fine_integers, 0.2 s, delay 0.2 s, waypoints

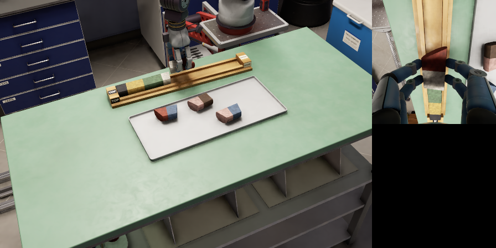R 564 -380 87, 0 1 -100, 100 -4 0, 42, tips 19 -29 146, 18 29 146, -18 28 146, -18 -29 146. Camera 1713 -820 945, -68 26 -69, 40 91 -4
56422,-38038,8665,-22661,-21699,-88,4151,1851,-2865,14612,1842,2885,14606,-1842,2829,14621,-1843,-2928,14614

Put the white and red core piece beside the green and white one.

56415,-38073,7457,-22590,-21780,-14,2620,1850,-1486,14208,1842,833,13999,-1842,785,13968,-1842,-1004,14103
